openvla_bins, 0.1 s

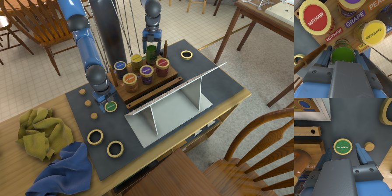R -189 30 793, 3 55 84, -72 59 -36, 78. L 26 -266 897, -1 70 71, -97 -17 16, 69. Base. Camera 723, -4 -54 -84

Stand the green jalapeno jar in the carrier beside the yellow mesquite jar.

128 130 131 128 128 128 210 128 130 132 128 128 128 159 128 128 128
